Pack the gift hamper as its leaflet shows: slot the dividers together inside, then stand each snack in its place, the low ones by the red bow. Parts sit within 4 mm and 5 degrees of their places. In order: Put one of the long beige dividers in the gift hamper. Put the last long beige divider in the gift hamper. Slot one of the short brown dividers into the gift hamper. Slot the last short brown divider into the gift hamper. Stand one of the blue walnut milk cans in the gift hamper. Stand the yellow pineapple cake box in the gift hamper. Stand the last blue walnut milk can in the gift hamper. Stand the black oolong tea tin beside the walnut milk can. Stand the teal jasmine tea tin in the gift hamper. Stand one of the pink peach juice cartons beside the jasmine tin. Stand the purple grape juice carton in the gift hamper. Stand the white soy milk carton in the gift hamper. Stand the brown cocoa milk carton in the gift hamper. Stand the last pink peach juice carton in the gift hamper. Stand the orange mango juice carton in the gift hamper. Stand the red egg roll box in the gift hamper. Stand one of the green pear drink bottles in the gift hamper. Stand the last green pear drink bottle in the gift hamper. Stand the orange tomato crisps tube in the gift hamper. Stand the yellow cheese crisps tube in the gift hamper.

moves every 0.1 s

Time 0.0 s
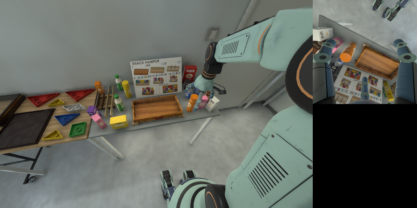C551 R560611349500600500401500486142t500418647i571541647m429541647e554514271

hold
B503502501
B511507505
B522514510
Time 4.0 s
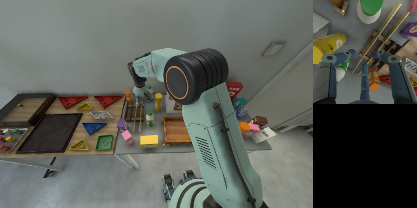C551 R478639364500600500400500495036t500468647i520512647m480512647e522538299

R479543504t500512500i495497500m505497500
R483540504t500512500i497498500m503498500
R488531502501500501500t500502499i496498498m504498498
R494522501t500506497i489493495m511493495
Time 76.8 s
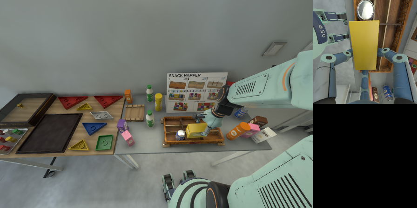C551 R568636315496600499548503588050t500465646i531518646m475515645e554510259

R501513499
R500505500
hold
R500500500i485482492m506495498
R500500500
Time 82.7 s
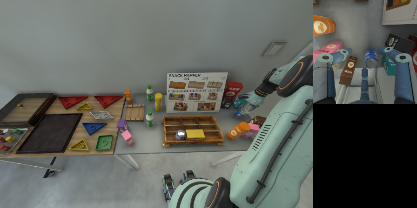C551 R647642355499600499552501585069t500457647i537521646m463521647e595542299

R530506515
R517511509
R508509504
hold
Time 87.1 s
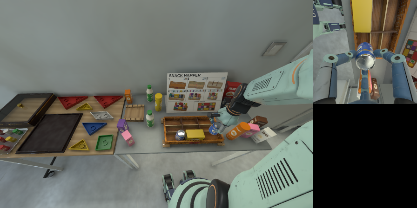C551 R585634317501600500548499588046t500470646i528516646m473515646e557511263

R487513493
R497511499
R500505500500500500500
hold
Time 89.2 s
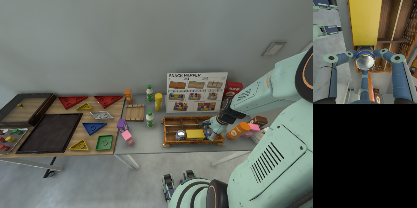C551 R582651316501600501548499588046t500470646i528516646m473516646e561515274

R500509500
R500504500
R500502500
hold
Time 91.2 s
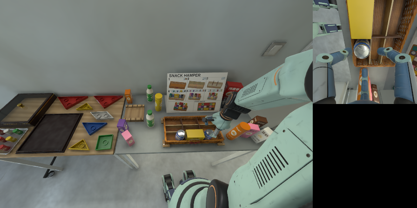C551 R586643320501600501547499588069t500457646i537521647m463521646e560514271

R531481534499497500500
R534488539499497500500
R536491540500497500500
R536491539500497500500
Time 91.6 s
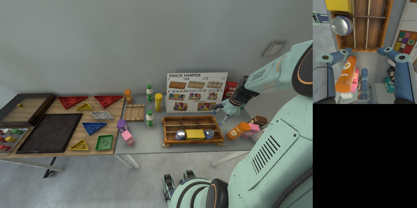C551 R601637336500600500543500590069t500457646i537521647m463521646e566518279

R535491539500497500500
R535491540501497499500
R535491540501497499500
R535491540500497499500
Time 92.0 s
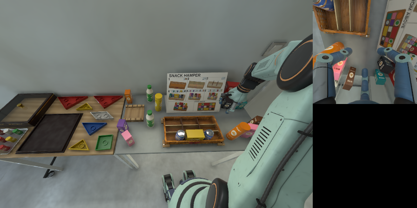C551 R616633355500600500538500592069t500457646i537521647m463521646e575526290

R536491539500497500500
R535492539501497500500
R535492539501497499500
R535493539501497499500
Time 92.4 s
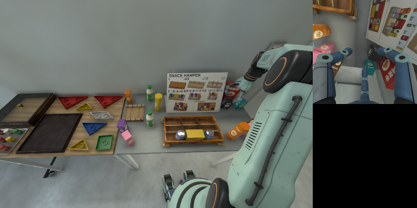C551 R632629372500600500534500594069t500457646i537521647m463521646e585539302

R532502536501497499500
R528515531
R518531521501499499500
R507542509
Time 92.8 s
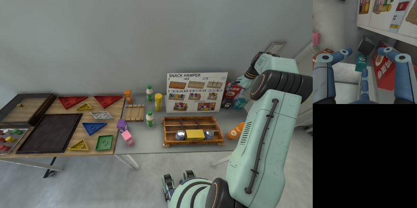C551 R642638383500600500531500595069t500457646i537521647m463521646e595558311

R501536502
R500525500
R500513500500500500500
hold
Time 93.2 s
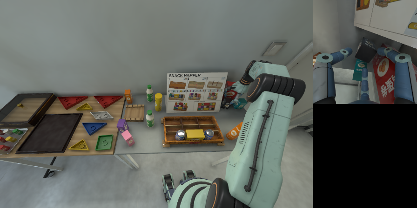C551 R642648384500600500531500595069t500457646i537521647m463521646e596562314

R500500501
hold
hold
R500509500500499500500
R500518500
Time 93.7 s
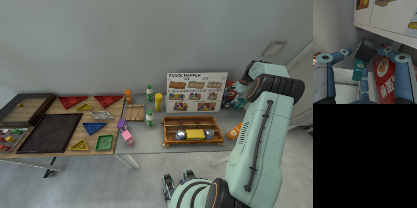C551 R642649384500600500531500595069t500457646i537521647m463521646e596563314

R500521500500498500500
R500517501
R499510500
hold
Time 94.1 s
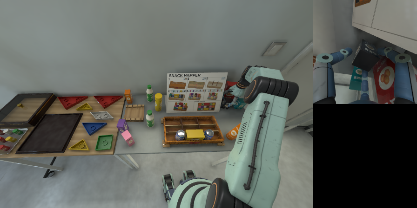C551 R642656384500600500529500596069t500457646i537521647m463521646e597566315

R500500500
hold
Rt500505500i496497500m504498500
hold
Rt500505500i496497500m504498500
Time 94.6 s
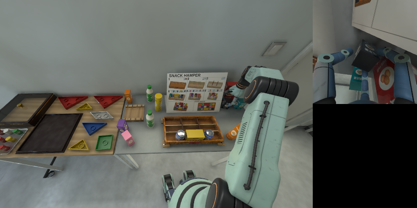C551 R642656384500600500529500596063t500461646i534520647m466520646e597566315

Rt500505500i495498500m504498500
Rt500505500i495498500m504498500
Rt500505500i495498500m504498500
Rt500505500i500501500m499500500
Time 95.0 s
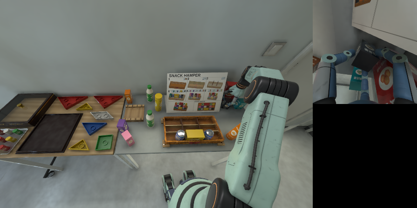C551 R642656384500600500529500596055t500467646i531518647m468518647e597566315

Rt500505500
Rt500505500i500501499
Rt500502499i494496498m505498499
Rt500506498i488493497m512494497
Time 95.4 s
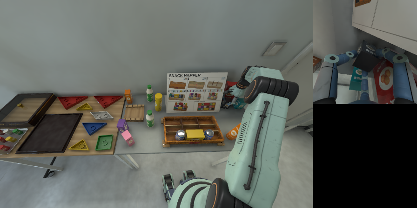C551 R642656384500600500529500596052t500471646i531518646m467518646e597566315

Rt500510496i482490495m518490495
R500497500t500511495i482491494m517491494
R500486500t500511496i483492494
R500473500
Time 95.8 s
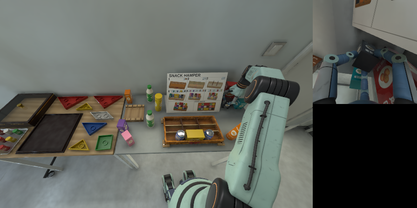C551 R642654384500600500529500596048t500473645i530516646m469516646e596565315

R500459500t500510497
R498451497500498500500i483492494m517493495
R493456488500490500500
R486466479500482500500
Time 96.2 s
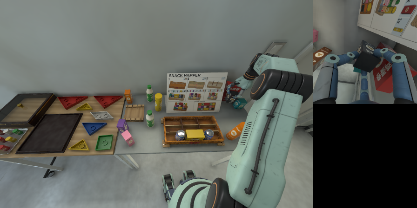C551 R640635382501600500523499597046t500474645i530515646m469515646e594555310

R480480470500475500500
R476491463500470500500
R474497459499468501500
R474499459499468500500
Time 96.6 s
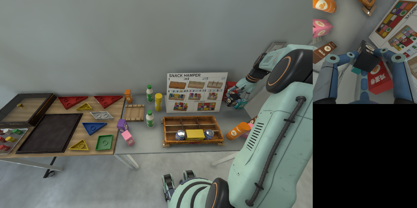C551 R631630366500600501480499598046t500474645i530515646m469515646e585536299

R474500461500468500500
R474499461500467500500
R475499461499468500500
R474500460499468500500t500506497i482494494
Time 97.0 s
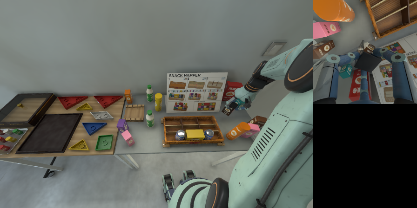C551 R619630349500600502436498577043t500477644i530513646m469514646e576524287

R474500461499468500500t500504498i481496494m518495494
R475500462499468500500
R474501461500467501500
R474503461500468501500
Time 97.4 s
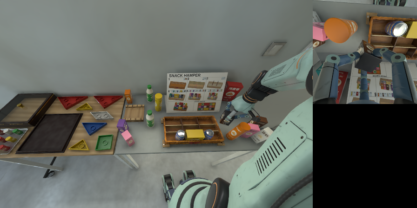C551 R608630331499600503407498537043t500477644i530513646m469514646e567516274

R476508462500469500500i481496494
R478513467500473500500
R486516479499483500500i481497494m519496495
R494517491499492500500m519496494
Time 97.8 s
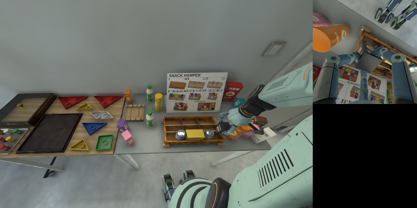C551 R599636317499600503400499499043t500478644i529514646m469514646e562513267

R499512498t500503499i480497494
R500505500
Rm519497494
hold
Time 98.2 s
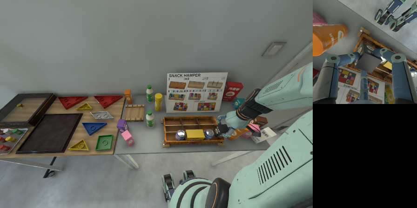C551 R599639317498600502400499497043t500478644i529514646m469514646e563513269

Ri481497494
hold
hold
R500502499500499504500t500502499i480498494
R500503498500499507500
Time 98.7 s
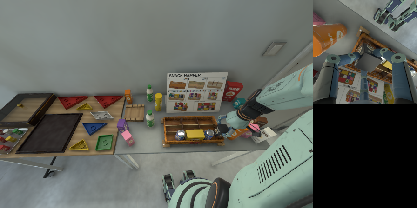C551 R599640316495600502400495497043t500478644i529514646m469514646e564514270

R500504499501499506500
R499504500501500504500m520498494
R499505500
R500508499t500501500
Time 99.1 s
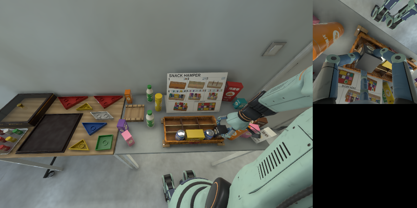C551 R598642316490599503401490496043t500478644i529515646m469515646e566515272

R500508499
R500506499
R499507499
R500510500
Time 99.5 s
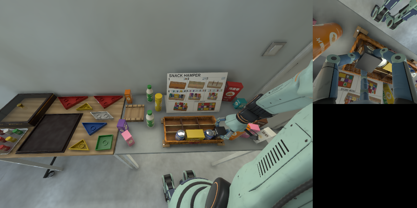C551 R598645316490599503401490496044t500477644i529515646m469515646e568516274

R501514501
R500518500i480498494
R500517500t500501500m520498494
R500514500
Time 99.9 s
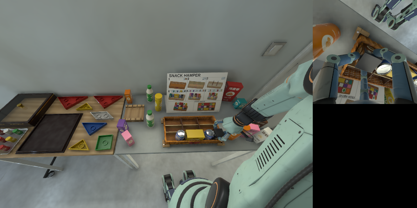C551 R598653316490599503401490496044t500477644i529515646m469515646e571518279

R500510500
R500505500
R500502500
Rt500500499
Rm521498494
hold
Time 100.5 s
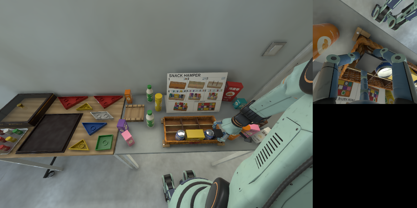C551 R598655316490599503401490496044t500477644i529515646m469515646e572520281

Ri485498496m516499496
Ri495500499m505499499
Rt500499500i501501500m499500500
Rt500497501i503502500m498501500
Rt500494501i504503500m496503500
Rt500485502i509506500m492507500
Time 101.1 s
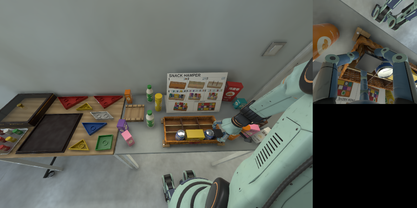C551 R598655316490599503401490496050t500474644i532517646m466516646e572520281

Rt500485502i506505500m493507500
Rt500488501i503503500m498504500
Rm502500500
Rt500497500
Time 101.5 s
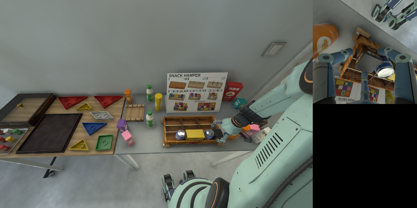C551 R598655316490599503401490496070t500459646i537521646m461522646e572520281

Rm502499500
hold
hold
R500488500
R501474500
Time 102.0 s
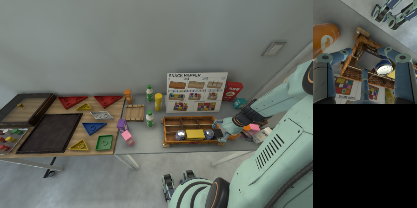C551 R598651316490599503401490496069t500458646i537521646m463521646e571519279

R503461502500501500500
R506453506499504500500
R512453512499508499500
R520459519499513499500
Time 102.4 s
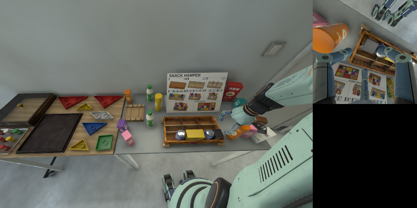C551 R602631320491600504401491505069t500458646i537521646m463521646e565513269

R528472526499518499500
R533486532499522499500
R536499535499524499500
R536507535500524499500
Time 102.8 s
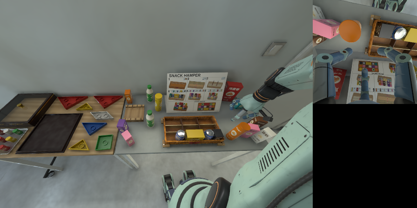C551 R617627334494600504408493538069t500458646i537521646m463521646e571517275

R535511533500523498500
R536512533500523498500
R536512534501524499500
R536513535501525499500
